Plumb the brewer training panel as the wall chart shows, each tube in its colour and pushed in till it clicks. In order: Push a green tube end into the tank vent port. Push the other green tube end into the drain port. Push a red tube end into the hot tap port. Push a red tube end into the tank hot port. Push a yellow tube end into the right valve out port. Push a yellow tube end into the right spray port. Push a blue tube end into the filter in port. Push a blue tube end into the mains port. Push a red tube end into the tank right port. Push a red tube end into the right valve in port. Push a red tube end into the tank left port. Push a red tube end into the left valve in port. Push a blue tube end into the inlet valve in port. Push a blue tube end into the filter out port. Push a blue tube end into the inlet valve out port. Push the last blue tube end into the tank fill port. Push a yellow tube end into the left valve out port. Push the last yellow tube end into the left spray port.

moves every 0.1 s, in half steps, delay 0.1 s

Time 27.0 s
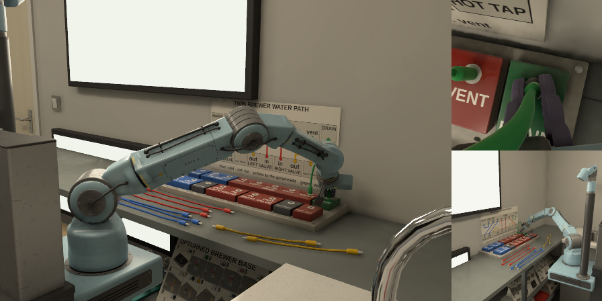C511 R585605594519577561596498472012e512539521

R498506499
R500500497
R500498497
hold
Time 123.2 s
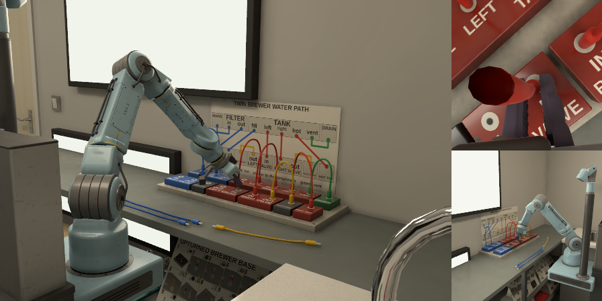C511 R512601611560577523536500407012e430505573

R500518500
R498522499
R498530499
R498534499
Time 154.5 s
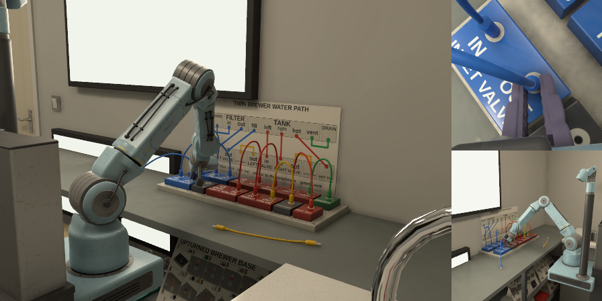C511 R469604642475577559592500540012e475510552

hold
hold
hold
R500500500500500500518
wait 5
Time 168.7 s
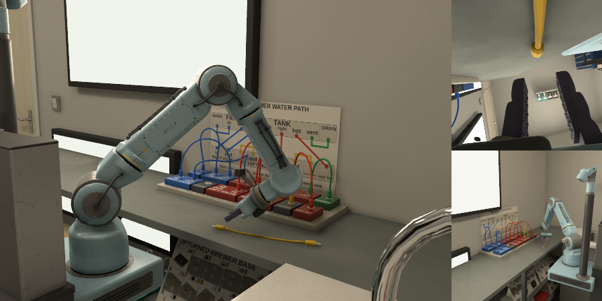C511 R503607548427562529464500407028e492511523

R500500500
R496504502
R483512504500498500500
R471522506
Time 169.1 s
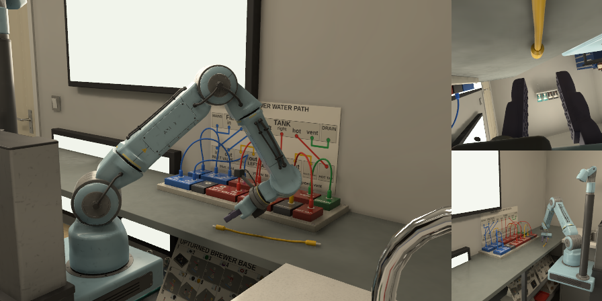C511 R502609548427562528464500407028e492511524

R469532508500498500500
R478534504500498500500
R487528502
R494518500500500500473
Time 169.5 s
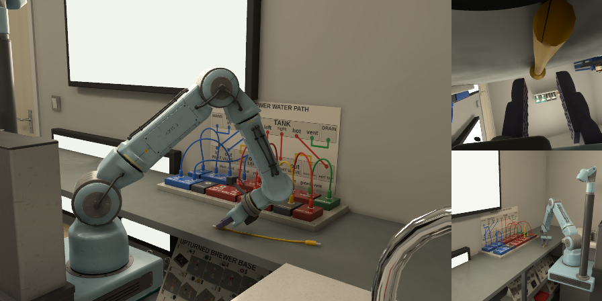C511 R496615549426562527465500406028e493514526

R500508500500500500500
hold
hold
hold
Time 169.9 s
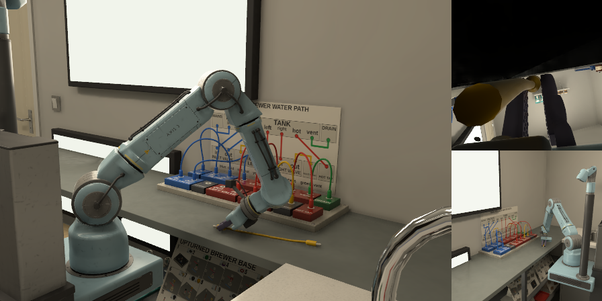C511 R496616549426562527465500406013e494515526

hold
R499496502
R502478504503502497500
R505456507508504491500
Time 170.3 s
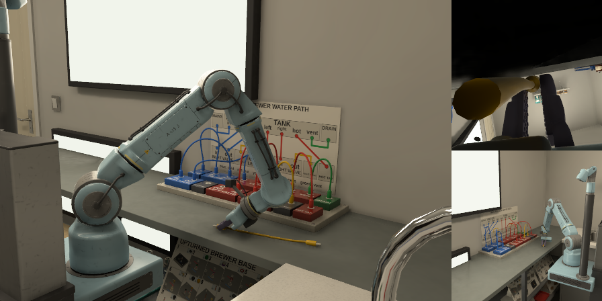C511 R497614549427562528465501406012e492513526

R511436512517508480500
R517424520525514468500
R520420525527516460500
R521422531528514455500
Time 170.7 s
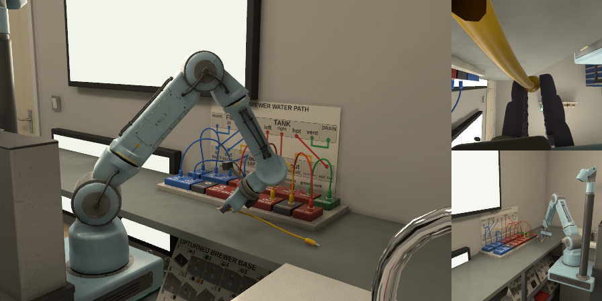C511 R500599553445570545460524412012e478499519

R521428537525510453500
R523432538520508449500
R520434541517506446500
R517436544514504444500
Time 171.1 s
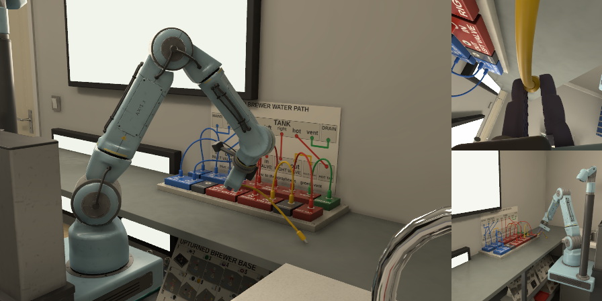C511 R505584562476577559470552420012e460488516

R516438548509502444500
R514438554503500444500
R511442560495498445500
R510446562490500447500
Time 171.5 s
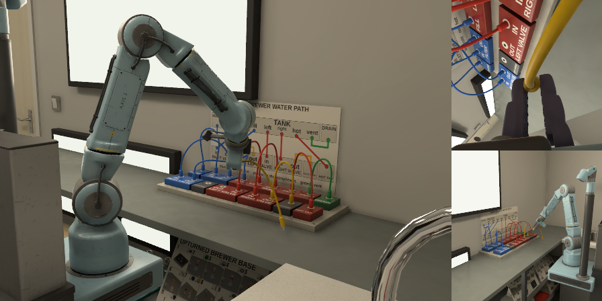C511 R508571573509579561495561421012e443483515

R507456562485500456500
R504466556483502464500
R503470555484502470500
R499478550486504477500
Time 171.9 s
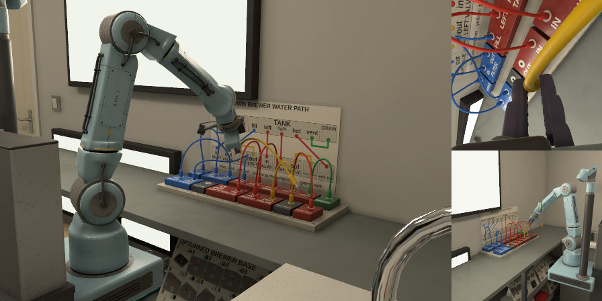C511 R509562586532579551511551415012e436481517

R496488544487506484500
R496494539488506487500
R496494539486506485500
R494494540485506487500
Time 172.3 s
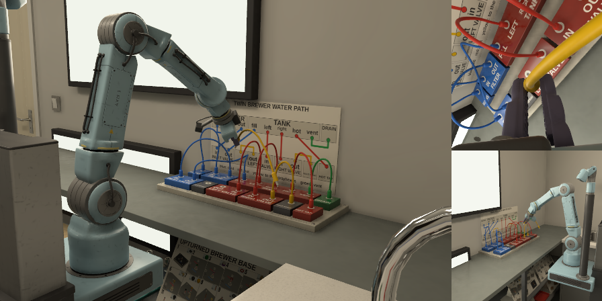C511 R508560595544580542513540409012e435482523

R492502546484510488500
R489512549482516490500
R487516552482518490500
R484524555481520489500
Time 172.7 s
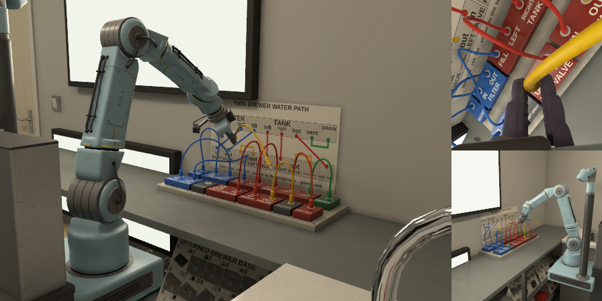C511 R506562606553580527506528404012e433485535

R478548563475530489500
R472576566472534492500
R473598556476530495500
R477606539480522499500e499568605
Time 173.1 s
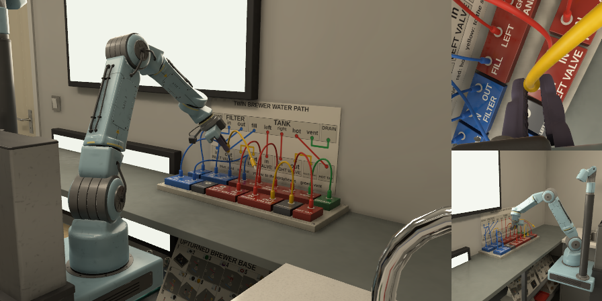C511 R501576619561579499486510401012e429496560

R485604524484512500500
R491586511490502502500
R495564506493498502500
R499538502
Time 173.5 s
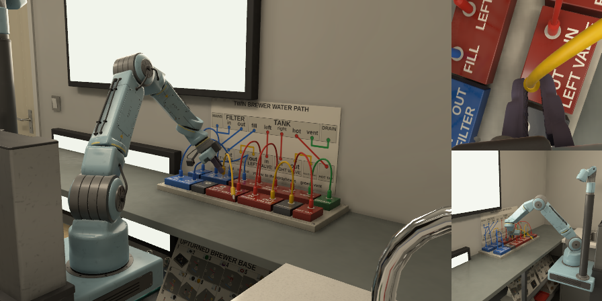C511 R498595622561579489481500402012e430507574

R500516500
hold
hold
hold
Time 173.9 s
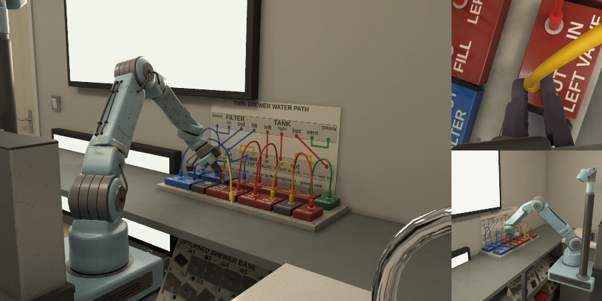C511 R498597622560579489481500402012e430508575

R501506498
R501514498
R501516498
R498512499
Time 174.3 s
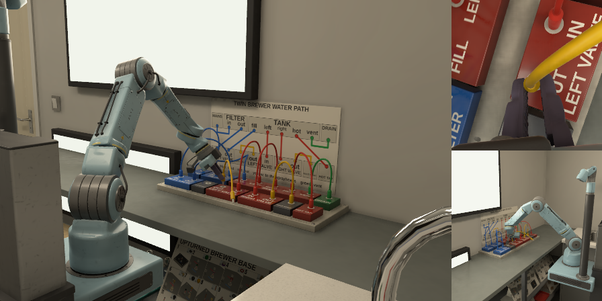C511 R499600622560579489481500402012e430509576

R498512499
R500516500
R500518500
R498522499
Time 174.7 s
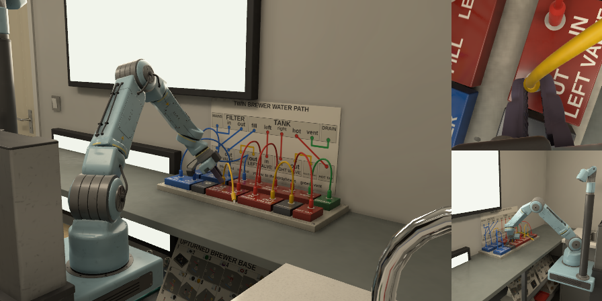C511 R499602622561579489481501402012e430510577

R498530499
R498532499
R500540500
R500542500
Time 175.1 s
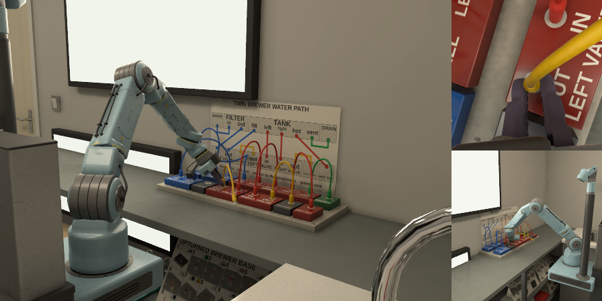C511 R498604622562578489481501402012e429512579

hold
hold
R500526500
R500514500
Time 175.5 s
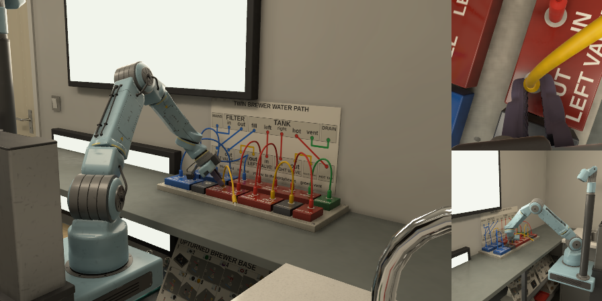C511 R498604622562578489481500402012e429512579

R500504500
R498496499
hold
R498494499
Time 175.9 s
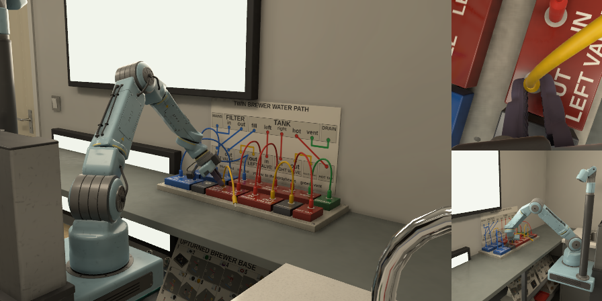C511 R499604622561578489482500402012e430511578

R498494499500502500500
hold
hold
hold
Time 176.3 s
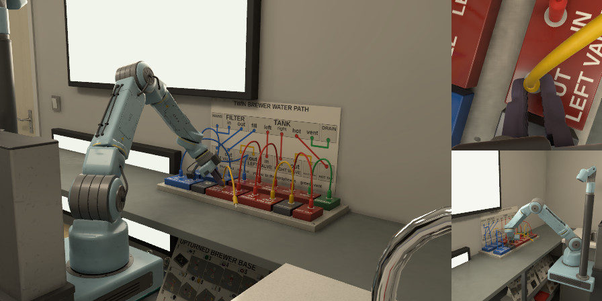C511 R499604622561579489481501402012e430511578

R500500500500500500500
hold
hold
hold
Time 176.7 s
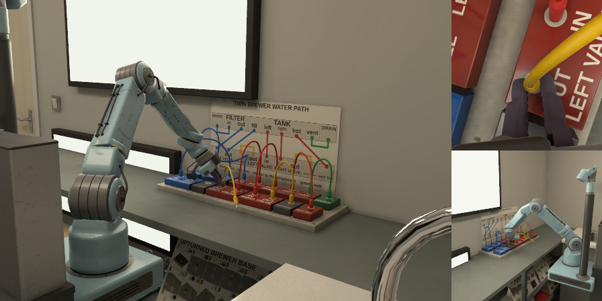C511 R499604622561579489481501402012e430511578

R500500500500500500518
hold
hold
hold
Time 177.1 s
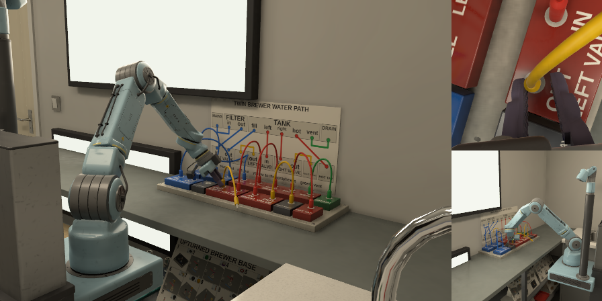C511 R499604622561579489481501402031e430511578

R498498499
R487486497
R471468491499498502500
R450452470498488509500
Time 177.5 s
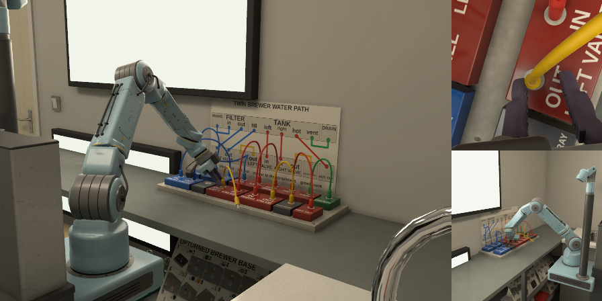C511 R496601622561579490482501402031e428509576

R433444442495476515500
R437448432493466518500
R445456429490460521500
R455460427487456518500
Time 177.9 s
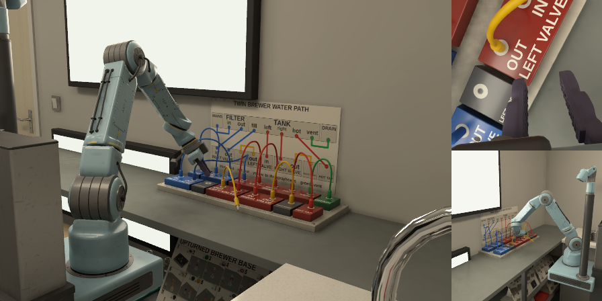C511 R483590609552586499506495400031e427493556

R462466428485452514500
R468472430482452511500
R475474428479454509500
R479478426476454506500
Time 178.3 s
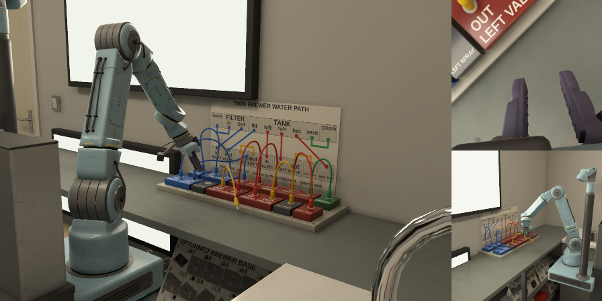C511 R476584593543590504541485410031e427484535

R485480426473456503500
R495484427472458502500
R502488428469458502500
R514494422467458501500
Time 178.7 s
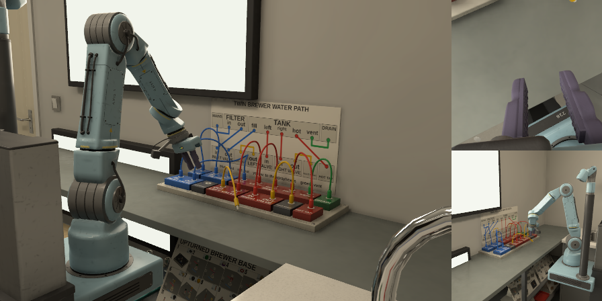C511 R474580577540592499568469433031e425481521

R527504426467460501500
R544516443467464501500
R556528469469470499500
R549532495474478499500
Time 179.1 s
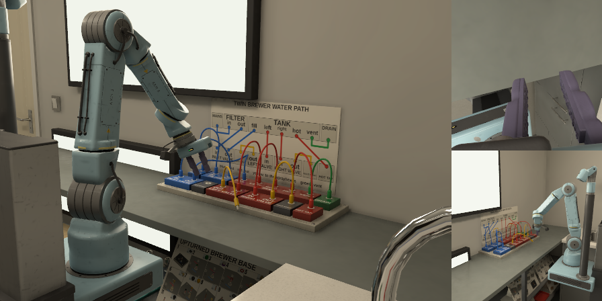C511 R482583564541590488582457463031e428481522

R536526510482486500500
R518514513493492499500
R506506505
R500502500500500500500
